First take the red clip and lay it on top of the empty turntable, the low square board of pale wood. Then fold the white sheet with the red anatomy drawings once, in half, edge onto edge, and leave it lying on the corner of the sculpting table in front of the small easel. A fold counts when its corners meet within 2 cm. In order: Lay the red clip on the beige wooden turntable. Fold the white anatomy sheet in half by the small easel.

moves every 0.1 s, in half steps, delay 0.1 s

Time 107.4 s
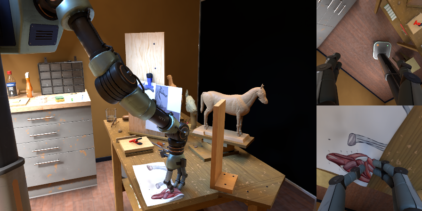C515 R514639464497600497570504571016t500483645i512516646m488516646e469529428 L327494573500600500590500457126t500575645i512426647m488426647e261419534

R502508501
R502502501
R503492502t500493500i500521503m500514502
R511474502500502500500t500489501i500522502m500516501
R517460503501508498500i500517500m500507499
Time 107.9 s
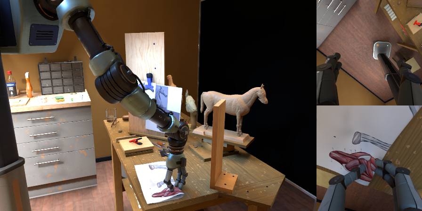C515 R514637464497600497570504571030t500480645i512529649m488526649e469528426 L327494574500600500590500457126t500575645i512426647m488426647e261419534

R518458501503518495500t500495500i500509499m500498498
R514464499504526493500t500499500i500491499m500494499
R515470497505530491500i500486498m500495499
R514474499507532492500i500487499
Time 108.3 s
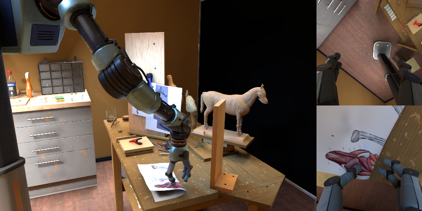C515 R518629465501600500580499560041t500473646i512536648m488527647e473522420 L328494574500600500590500457126t500575645i512426647m488426647e261419534

R516476500508534491500i500493499
R515478497506532490500i500496499
R514482496505526491500
R508486498503520495500i500499500
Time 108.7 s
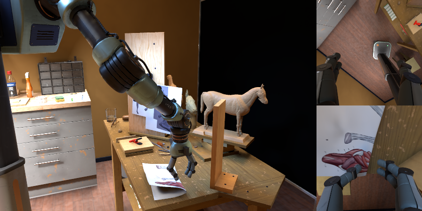C515 R522625465508600503591491540035t500474646i512526647m488525647e475517416 L328494574500600500590500457126t500575645i512426647m488426647e261419534

hold
hold
hold
hold
hold
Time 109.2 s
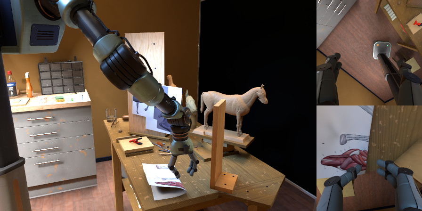C515 R523624465510599503594490534035t500474646i512525647m488525647e475516416 L328494574500600500590500457126t500575645i512426647m488426647e261419534

R500498500
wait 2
R494508499500506500500
R490518497500514500500
R486530496500520500500
R484536495500522500500
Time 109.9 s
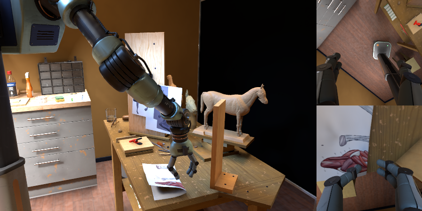C515 R522626464510599503596490528035t500474646i512525647m488525647e473520418 L328494574500600500590500457126t500575645i512426647m488426647e261419534

R487540495502518501500
R490542494501510503500
R494538499
R496532500498502503500
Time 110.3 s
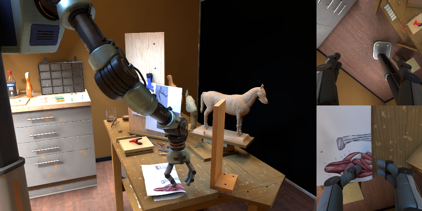C515 R519635464508600502598491517035t500474646i512525647m488525647e469526423 L328494574500600500590500457126t500575645i512426647m488426647e261419534

R498522499
R498514499499500502500
hold
R501510498
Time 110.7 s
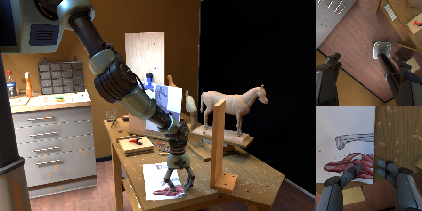C515 R519639464506600501598494517033t500475645i512525647m488525647e468528426 L327494574500600500590500457126t500575645i512426647m488426647e261419534

hold
hold
Rt500498502
Rt500497502
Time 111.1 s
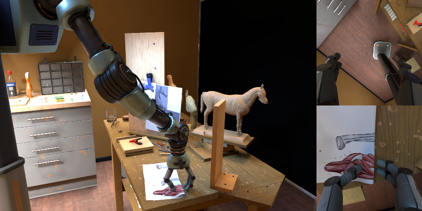C515 R519639464506600501598494517033t500475645i512525647m488525647e469528426 L327494574500600500590500457126t500575645i512426647m488426647e261420534

R501512498500500504500
R501512498498500511500t500500501i500497500m500497500
R501512498499500509500t500502500i500496499m500497499
R498510499t500502501i500497500m500497500
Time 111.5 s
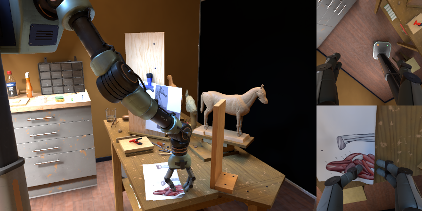C515 R519639464500600500598500517031t500476645i512524646m488524646e470529429 L327494574500600500590500457126t500575645i512426647m488426647e261419534

R495510497t500504499i500496499m500497499
R493510496t500511497i500491498m500492498
R490510497t500519493i500484496m500486496
Rt500525489i500479493m500481493
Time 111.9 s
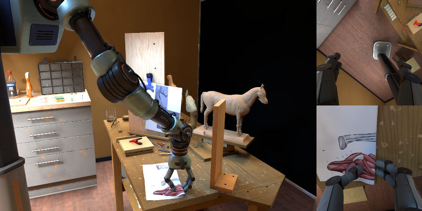C515 R518639464500600500598500517020t500483643i512520645m488519645e470529428 L327494574500600500590500457126t500575645i512426647m488426647e261419534

Rt500522490i500480493m500482493
R496504495t500515494i500485495m500486495
R495502497t500505500i500491498m500492498
Rt500500502i500496500m500496500
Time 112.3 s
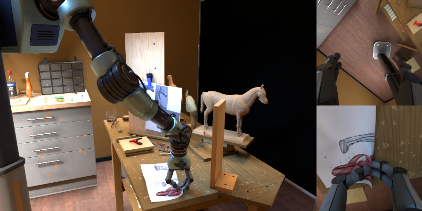C515 R518640464500600500598500517000t500495639i512510643m488511643e469529428 L328494574500600500590500457126t500575645i512426647m488426647e261419534

Rt500497503i500498501m500498501
Rt500496503i500499501m500499501
Rt500495503i500500501m500500501
hold
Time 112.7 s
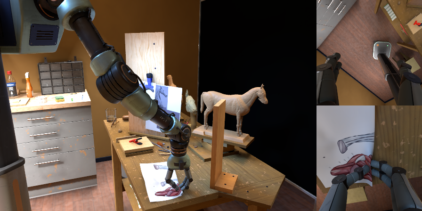C515 R517639464501600500598499517002t500492642i512510645m488511645e469529428 L327494574500600500590500457126t500575645i512426647m488426647e261419534

Rt500496502i500501501m500501501
Rt500496502i500502501m500502501
hold
Rt500496502i500503501
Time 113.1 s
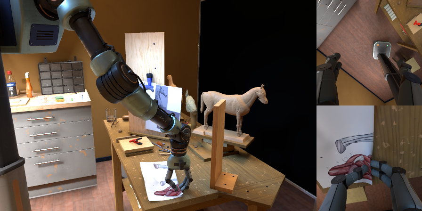C515 R517639464501600500598499517004t500490643i512510645m488511645e469529428 L327494574500600500590500457126t500575645i512426647m488426647e261419534

Rm500503501
hold
Rt500496502
Ri500503502m500503502
R499504497t500494502i500505502m500504502
Rt500492503i500506502m500506502
R499502497t500488502i500512501m500511501
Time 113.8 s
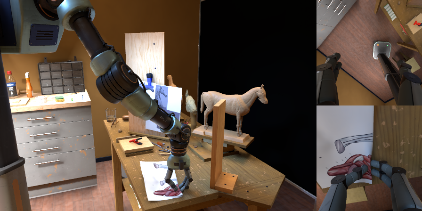C515 R517639464500600500598500517007t500488644i512512645m488512645e469529428 L327494574500600500590500457126t500575645i512426647m488426647e261419534

R498498496t500492502i500508501m500507501
R498496496t500486502i500513501m500512501
R499492497t500487501i500508501
R499486497t500488500i500504500m500505500
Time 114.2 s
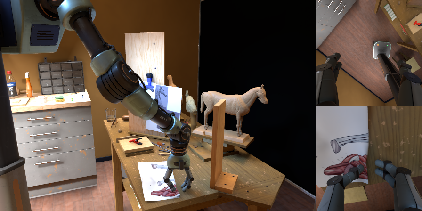C515 R517638464500600500599500517033t500474646i512525647m488524647e469528427 L328494574500600500590500457126t500575645i512426647m488426647e261419534

R501478498t500493500m500501500
R503456502t500501500
R505436507t500505500
R503442527
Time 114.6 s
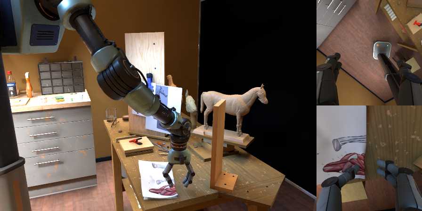C515 R518630464501600500599499517037t500471646i512525646m488525647e472522421 L328494574500600500590500457126t500575645i512426647m488426647e261419534

R499460550501498498500
R497478570500498496500
R494488582501498494500
R495492589501498494500
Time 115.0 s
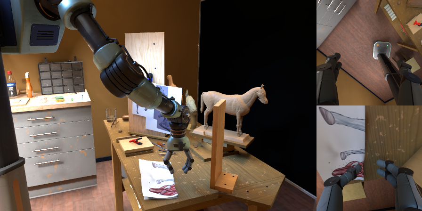C515 R518624478503600501598497518035t500473645i512525646m488525647e472525425 L328494573500600500590500457126t500575645i512426647m488426647e261419534

R494494587501496494500
R495494573
R496496551502498497500
R498496527
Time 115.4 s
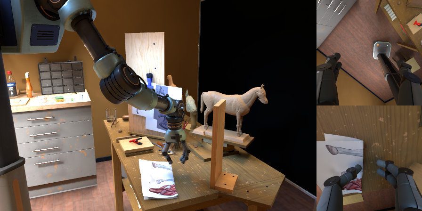C515 R517623494506600501598494520035t500473645i512525646m488525647e469532435 L328494574500600500590500457126t500575645i512426647m488426647e261419534

hold
R499498497500500500500
R499500497
hold
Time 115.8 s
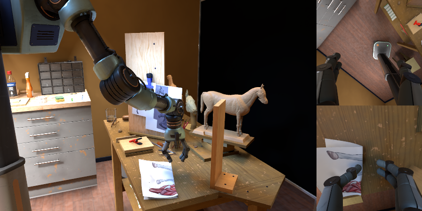C515 R517623495507600501598493520035t500473645i512525646m488525647e469532436 L328494573500600500590500457126t500575645i512426647m488426647e261420534

R497500498
R486506496500504496500
R473516494501510494500
R462526494502516492500
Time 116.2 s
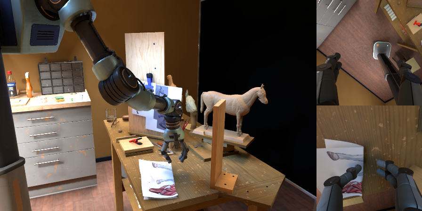C515 R515625494509600501598491517035t500473645i512525646m488525647e467533435 L328494574500600500590500457126t500575645i512426647m488426647e261419534

R462532494501516491500
R474540497501512494500
R492542502
R502538504
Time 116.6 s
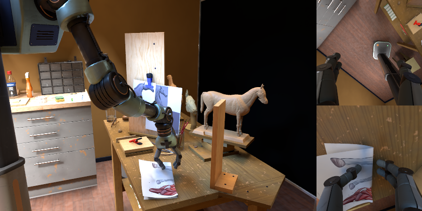C515 R509633494513599501599487509035t500473645i512525646m488525647e460537437 L327494574500600500590500457126t500575645i512426647m488426647e261419534

R503534502
R502526501499500502500
R501516498
R501510498
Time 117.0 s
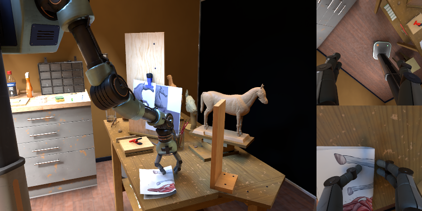C515 R510638495512599501599488509033t500475645i512525646m488525647e460538442 L327494574500600500590500457126t500575645i512426647m488426647e261419534

hold
hold
Rt500498502
R504510498502502501500
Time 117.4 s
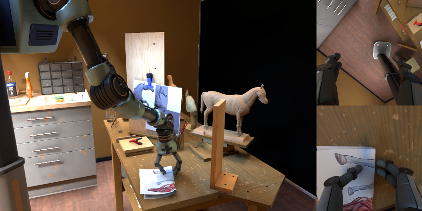C515 R510638495512599501599488509033t500475644i512525646m488525647e460538443 L327494574500600500590500457126t500575645i512426647m488426647e261420534

R504512498500502512500t500497502
R505514499498500520500t500500501i500498500m500497500
R504512498497500517500t500502500i500497499m500496499
R499510497t500508498i500493498m500493498
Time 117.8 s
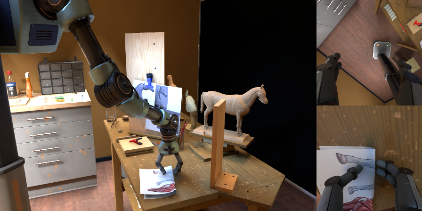C515 R510639495501600500600499509030t500476645i512524646m488524646e464537447 L327494574500600500590500457126t500575645i512426647m488426647e261419534

R495508497t500517494i500487496m500487496
R491508495t500525490i500481494m500481494
R491508495t500523490i500481494m500481494
R490504497502500501500t500518492i500484495m500484495
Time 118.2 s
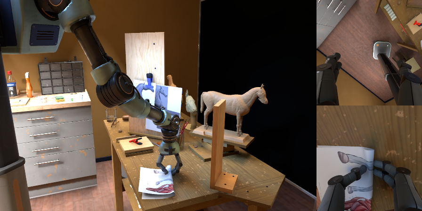C515 R509640495500600500600500508004t500492640i512513643m488513643e463538447 L328494574500600500590500457126t500575645i512426647m488426647e261419534

Rt500510496i500489497m500489497
Rt500505499i500494499m500494499
Rt500501501i500498500m500497500
Rt500499502i500500501m500499501
Rt500497503i500501502m500501502
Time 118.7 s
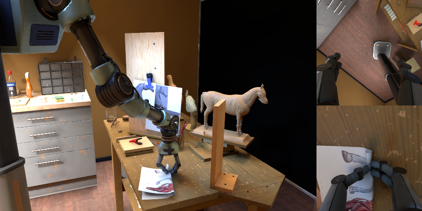C515 R509640495500600500600500508001t500492641i512510644m488511644e463538446 L327494574500600500590500457126t500575645i512426647m488426647e261419534

Rt500496503i500502502m500502502
hold
Rt500497502
Rt500497502
Ri500503502m500502502
R499504497t500495502i500504502m500504502
R499502497t500493502i500506502m500506502
